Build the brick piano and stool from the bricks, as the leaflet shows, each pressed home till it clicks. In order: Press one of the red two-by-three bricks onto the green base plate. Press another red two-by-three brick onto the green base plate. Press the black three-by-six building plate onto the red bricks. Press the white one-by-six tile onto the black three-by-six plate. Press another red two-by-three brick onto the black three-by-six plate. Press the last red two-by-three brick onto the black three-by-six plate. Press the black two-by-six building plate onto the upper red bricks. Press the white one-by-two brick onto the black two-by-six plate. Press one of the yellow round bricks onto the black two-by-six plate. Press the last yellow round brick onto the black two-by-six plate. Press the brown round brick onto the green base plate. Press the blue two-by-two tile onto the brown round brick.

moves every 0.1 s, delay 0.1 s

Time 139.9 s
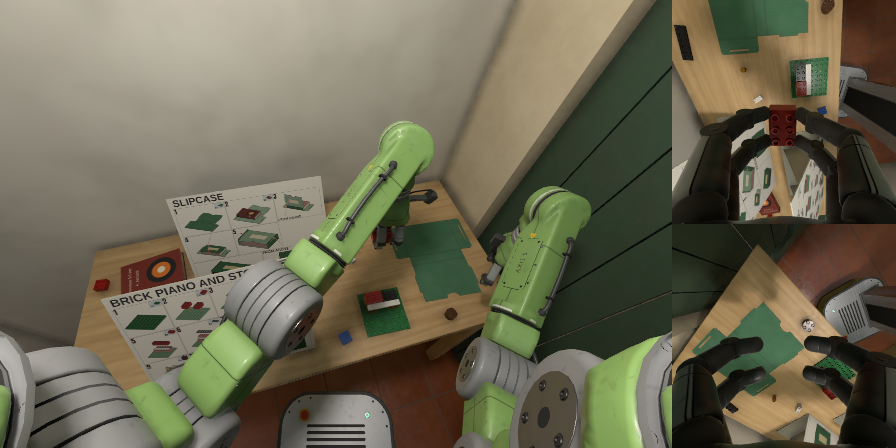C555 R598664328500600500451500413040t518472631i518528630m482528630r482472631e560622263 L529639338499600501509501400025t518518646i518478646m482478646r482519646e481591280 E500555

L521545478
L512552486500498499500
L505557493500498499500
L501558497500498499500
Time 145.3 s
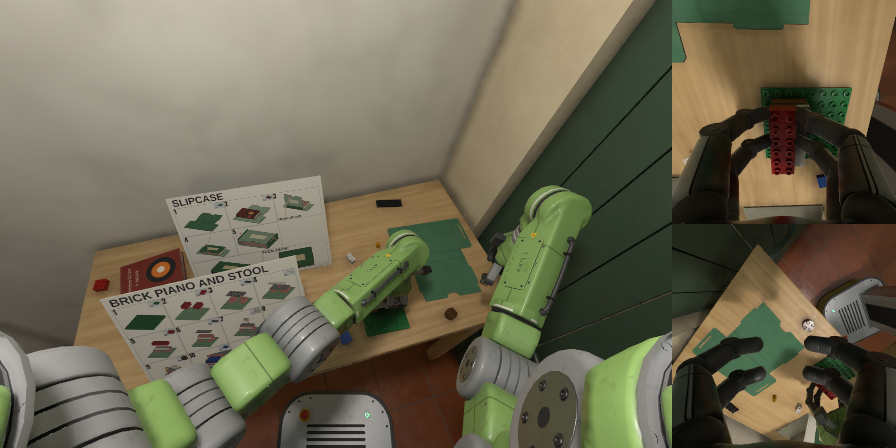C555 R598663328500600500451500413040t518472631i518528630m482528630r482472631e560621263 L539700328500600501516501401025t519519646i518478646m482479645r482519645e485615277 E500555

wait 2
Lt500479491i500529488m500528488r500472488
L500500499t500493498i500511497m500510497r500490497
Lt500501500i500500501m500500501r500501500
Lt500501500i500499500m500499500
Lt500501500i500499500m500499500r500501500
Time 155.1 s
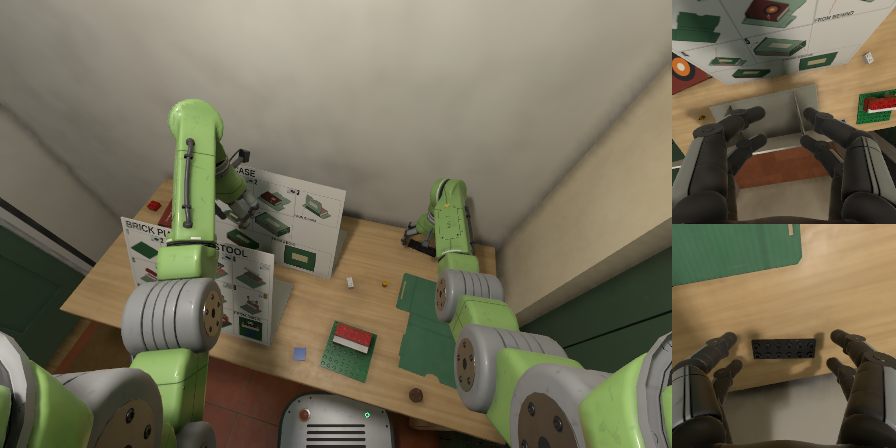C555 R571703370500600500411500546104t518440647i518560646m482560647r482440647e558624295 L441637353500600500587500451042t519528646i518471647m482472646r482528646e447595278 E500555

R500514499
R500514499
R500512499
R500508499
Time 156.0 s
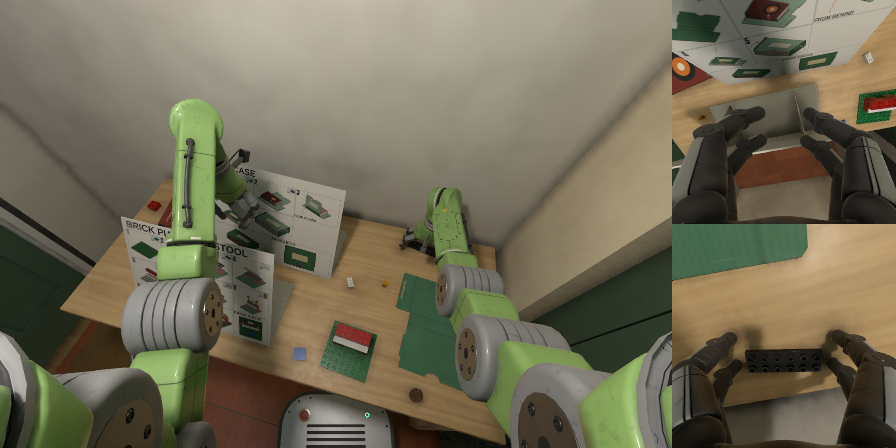C555 R571710370500600500411500546104t518440647i518560646m482560647r482440647e559623298 L441637353500600500587500451042t519528646i518471647m482472646r482528646e447595279 E500555

Rt500506500i500494500m500495500r500505500
Rm500495500
Ri500496500m500496500r500505500
Rr500503500
Rt500498500i500498500r500501500
Rt500502501i500493501m500492501r500507501
Rt500507501i500487501m500486501r500513501
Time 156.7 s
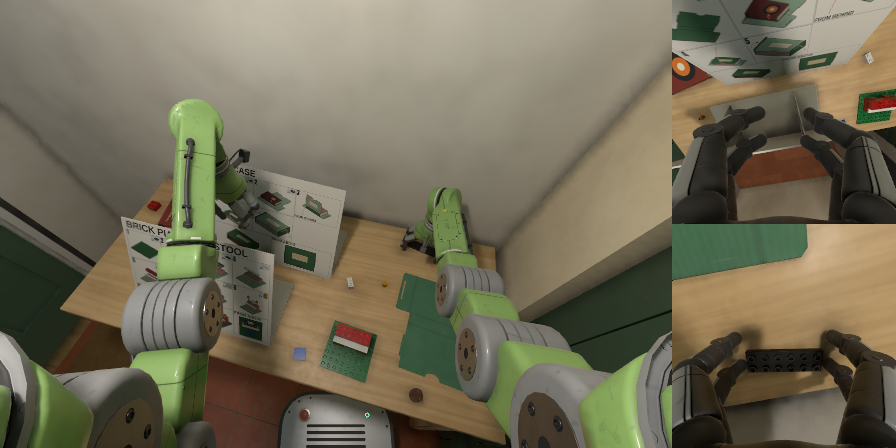C555 R571710370500600500411500546092t518445647i518554646m482555646r482446647e559623298 L441637353500600500587500451042t519528646i518471647m482472646r482528646e447595279 E500555

Rt500502500i500501500m500499500r500501500
Rt500499499m500501500r500499500
hold
Rm500501500r500499500
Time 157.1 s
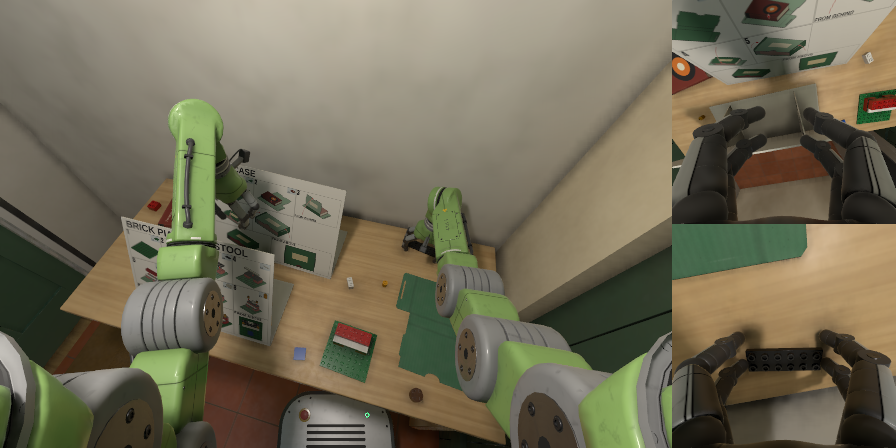C555 R572709370500600500411500546086t518448647i518550647m482553647r482447647e559623298 L441637353500600500587500451042t519528646i518471647m482472646r482528646e447595279 E500555

hold
hold
hold
R499500493
R498500487
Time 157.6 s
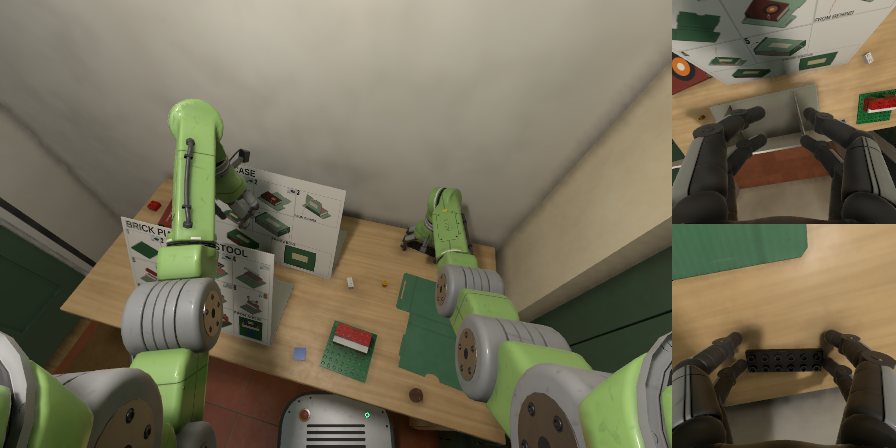C555 R571710370500600500411500546091t518446646i518553646m482554647r482446647e559623298 L441637353500600500587500451042t519528646i518471647m482472646r482528646e447595279 E500555

R498501484
R498501486
R499501490
hold
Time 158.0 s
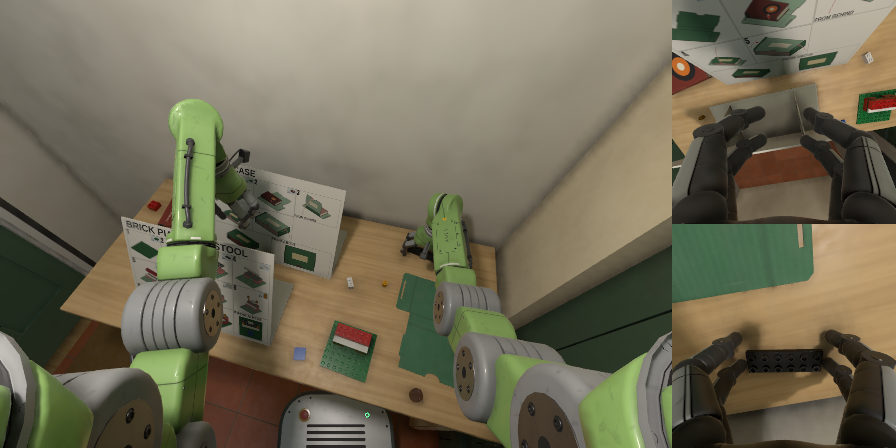C555 R571710364500600500411500546091t518446646i518553646m482554647r482446647e558628291 L441637353500600500587500451042t519528646i518471647m482472646r482528646e447595279 E500555

hold
hold
Rt500495500i500506500m500504500r500496500
Rt500493500i500508500m500507500r500492500
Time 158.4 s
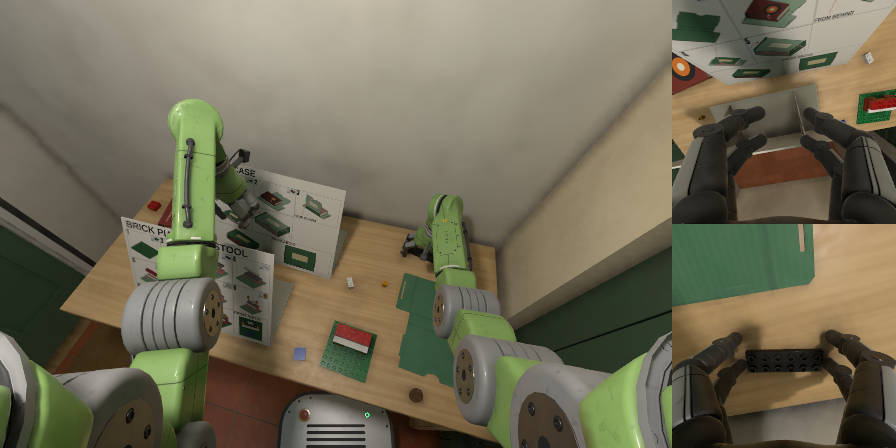C555 R571710364500600500411500546091t518446646i518553646m482554647r482446647e557628290 L441637353500600500587500451042t519528646i518471647m482472646r482528646e447595279 E500555

Rr500493500
Rr500496500
hold
hold
hold
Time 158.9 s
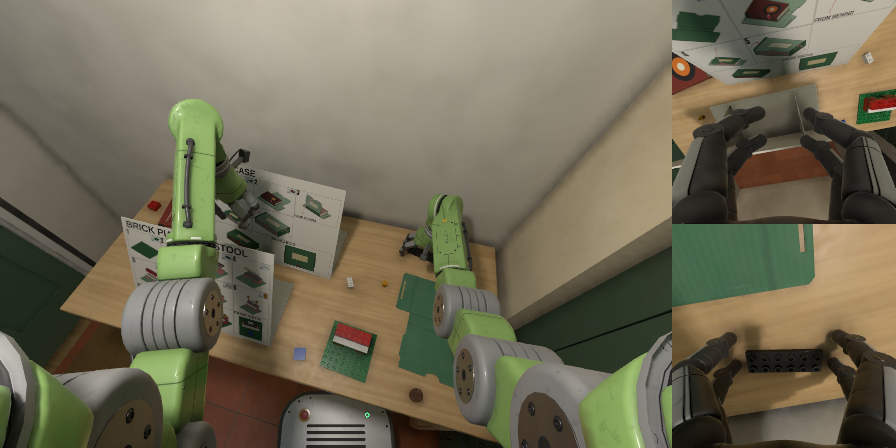C555 R571710364500600500411500546105t518440646i518561646m482561647r482439647e558628290 L441637353500600500587500451042t519528646i518471647m482472646r482528646e447595279 E500555

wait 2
R500500499
R500497499
R500492499
R500486499
R500480499
R500476499
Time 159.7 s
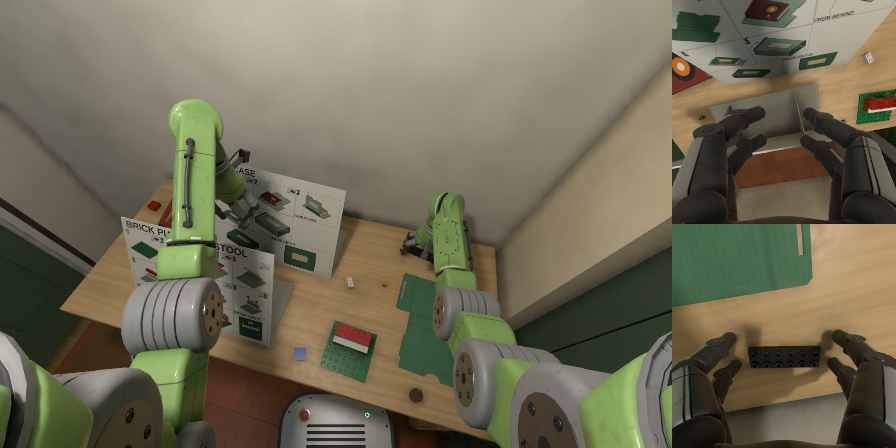C555 R571706364500600500411500546105t518439646i518561646m482561647r482439647e557629289 L441637353500600500587500451042t519528646i518471647m482472646r482528646e447595279 E500555

R500474499
R500480500
R500490500
hold
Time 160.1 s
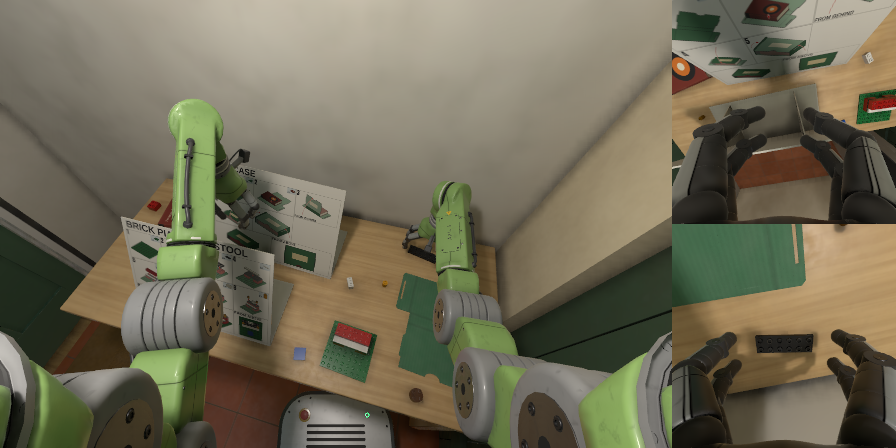C555 R571696364500600501411500546105t518439646i518561646m482561647r482439647e557628288 L441637353500600500587500451042t519528646i518471647m482472646r482528646e447595279 E500555

hold
hold
R500496500500496500500t500508500i500494500m500495500r500505500
R501493501500491500500t500514500i500488500m500489500r500510500
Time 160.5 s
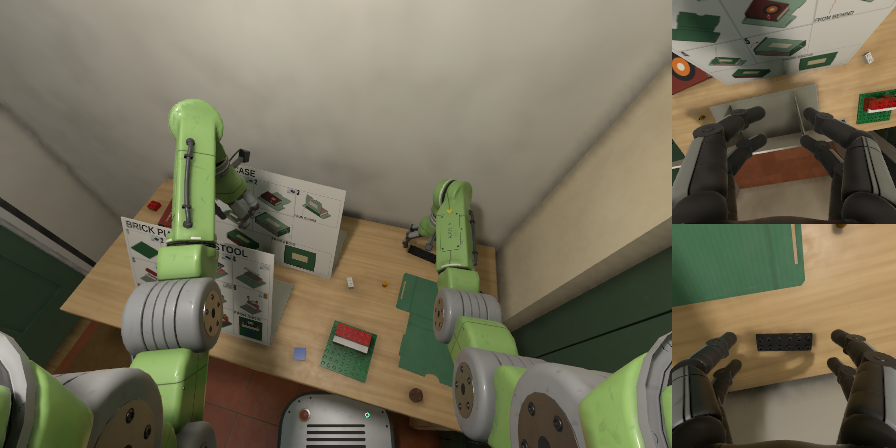C555 R571696364500600500411500546105t518439646i518561646m482561647r482439647e557628288 L441637353500600500587500451042t519528646i518471647m482472646r482528646e447595279 E500555

R501494501500485500500i500488500m500488500r500511500
R501498501500482500500i500488500m500488500r500511500
R500499501500481500500i500488493m500488495r500511497
R501499501500481500500t500502500i500488490m500488491r500511493
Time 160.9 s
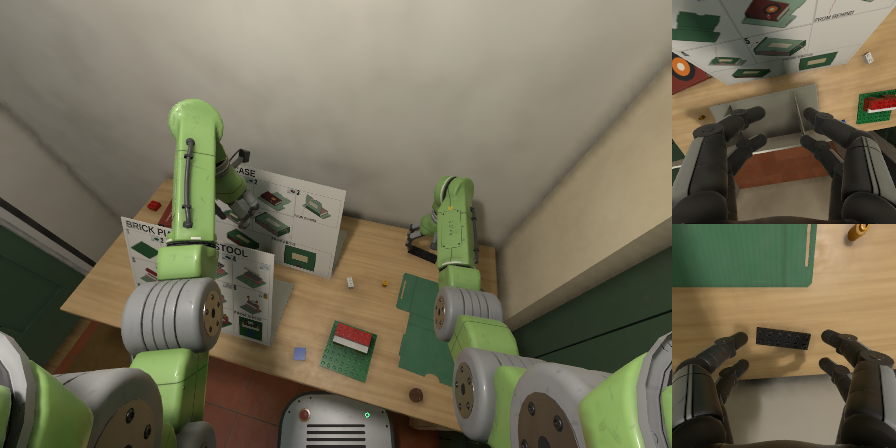C555 R571694364500600500404500528080t518453646i518549646m482549647r482449647e557627289 L441637353500600500587500451042t519528646i518471647m482472646r482528646e447595279 E500555

R501500501500480500500t500504498i500487485m500487486r500512488
R501500500500480500500t500507494i500490489m500489488r500512486
R501500501500480500500t500508491i500496494m500496493r500510490
R501500501500481500500t500510488i500497498m500497497r500504495
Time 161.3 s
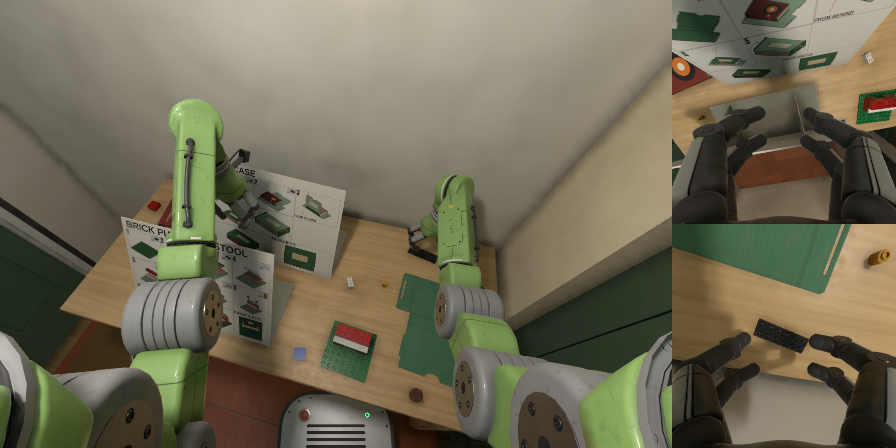C555 R571693365500600500400500500059t518457644i518532633m482533634r482465636e558626289 L441637353500600500587500451042t519528646i518471647m482472646r482528646e447595279 E500555

R501500501501481500500t500511491m500501499r500499500
R501500501501480500500t500505500i500494498m500496498r500503498
R501501501500480500500t500496503i500499500m500498500r500501500
R501501501500481500500t500498498
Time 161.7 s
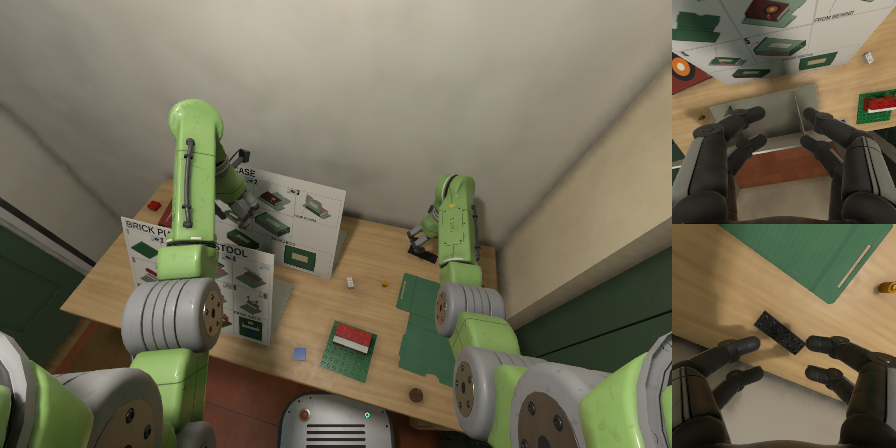C555 R572693366500600500404500472043t518469634i518529630m482530631r482469631e558626290 L441637353500600500587500451042t519528646i518471647m482472646r482528646e447595279 E500555

R500501501500481500500t500502495
R500501500500481500500t500505495
R501501500500480500500t500502499i500497499m500497499r500504499
R501501500500480500500t500500499i500501500m500500499r500501500
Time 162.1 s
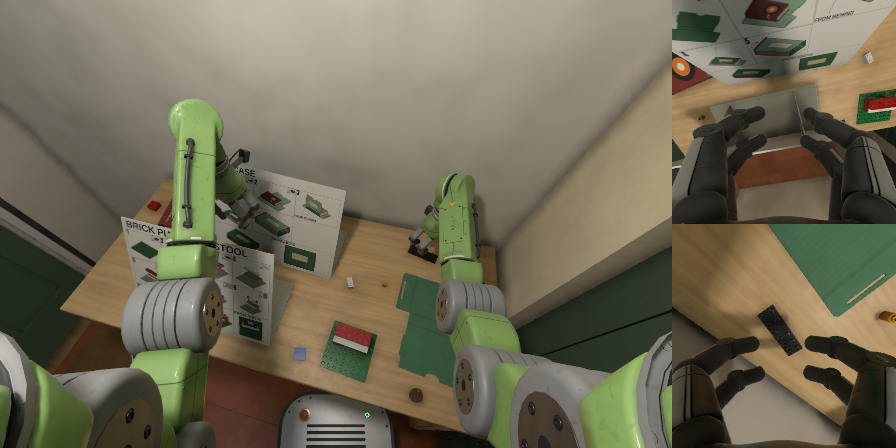C555 R572693366500600500415500447044t518469632i518529631m482529631r482471631e558625291 L441637353500600500587500451042t519528646i518471647m482472646r482528646e447595279 E500555

R501501501501481500500t500501499i500501500m500501500
R500501501501481500500
R500502500500480500500r500499500
R500502501500481500500
